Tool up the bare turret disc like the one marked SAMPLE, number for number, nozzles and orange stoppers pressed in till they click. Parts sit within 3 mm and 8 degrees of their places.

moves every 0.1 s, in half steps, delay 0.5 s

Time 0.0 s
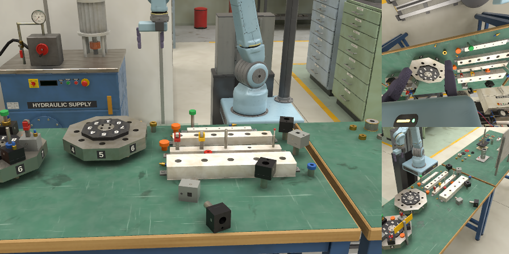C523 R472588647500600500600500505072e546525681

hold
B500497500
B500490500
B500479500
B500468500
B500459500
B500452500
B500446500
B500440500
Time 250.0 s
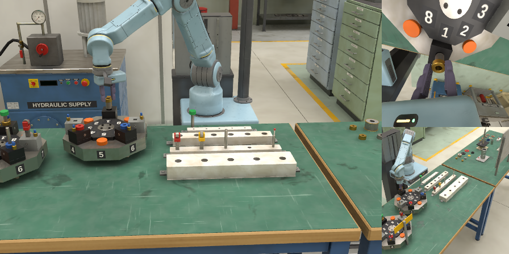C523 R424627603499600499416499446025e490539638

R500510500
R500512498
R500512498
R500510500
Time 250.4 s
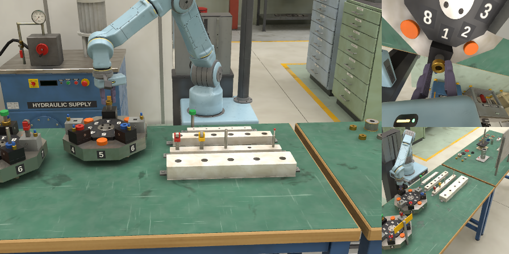C523 R424629604499600499416499446025e490540637

R500510500
R500510500
R500508498e492500503
R500506498e494500503
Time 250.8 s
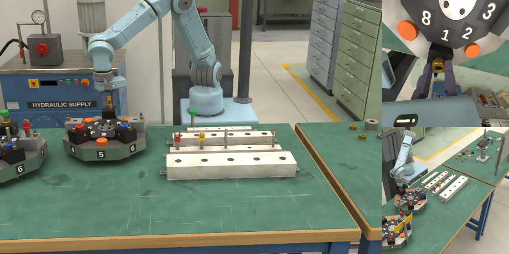C523 R424632604499600499416499446025e489541637

R500508500
R500512500
R500500500
hold
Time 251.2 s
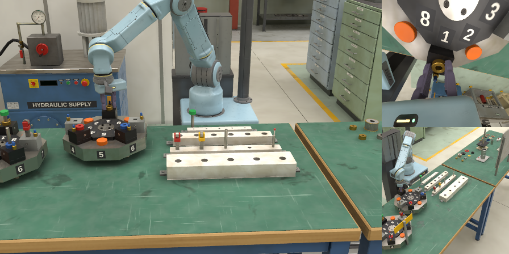C523 R424634604499600499416499446025e488541636

hold
hold
hold
hold
R500500500500500500510
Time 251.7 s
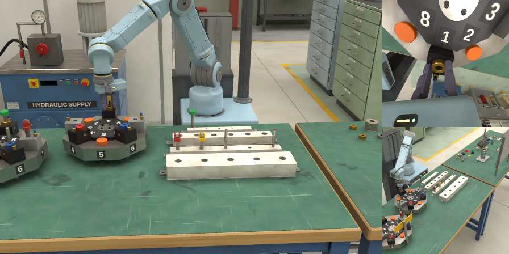C523 R424634604499600499416499446025e488541637

R500500500500500500509
hold
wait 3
R496500498
R494498495
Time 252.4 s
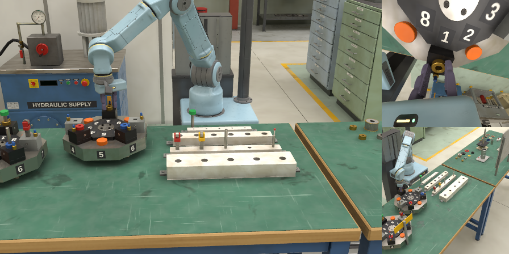C523 R424634604499600499416499446034e488541636

R496480498
R504460498
R527448495
R554452487498500498482
R584474481
R607498475496500498500
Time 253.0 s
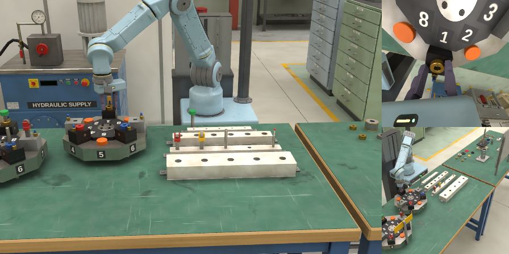C523 R424633603500600499416499446034e488541637

R620510470
R620510472496500498500
R618510470496500498500
R620510470496498496500
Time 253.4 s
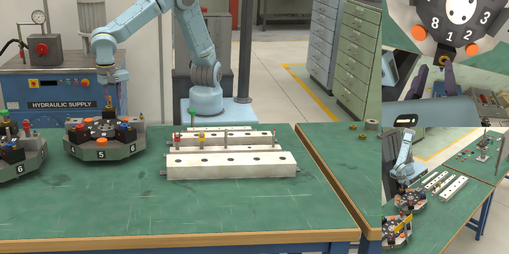C523 R432623601500600498416499446032e496535642

R620510472
R618508472496500498500
R620508472496500498500
R620510472496500498500
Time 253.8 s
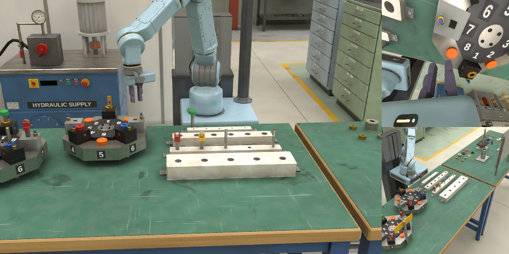C523 R455624596501600496416499446016e506532646

R618510470496500496500
R618508470
R620510472496500498500
R620510472496500498500
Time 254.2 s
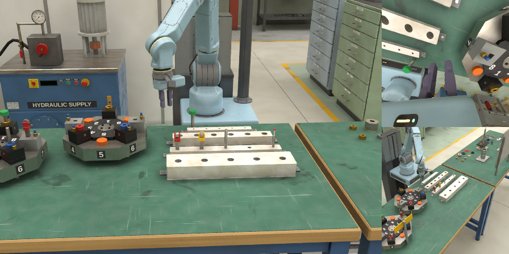C523 R484626588503600493416499445016e518529651

R618510472496500498500
R620510468496500498500
R620508470496498498500
R616508472496498498500
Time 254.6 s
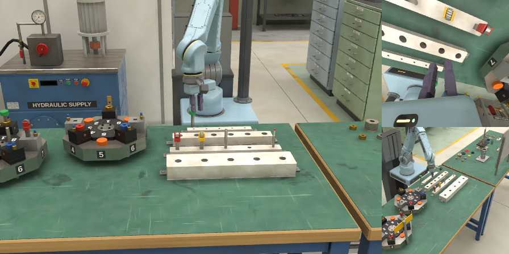C523 R507628583505599491416499445016e524529651

R609508473496500498500
R597508476496500498500
R574508482
R552510487498500498500
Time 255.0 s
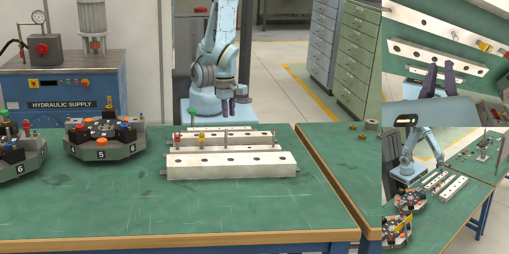C523 R537631575506599488416499445016e537532648

R533510491498500498500
R521508496
R510504499
hold
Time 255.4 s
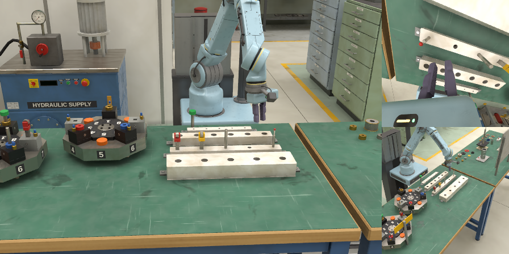C523 R560633570508599486416499445016e548537645

hold
hold
hold
R502518496
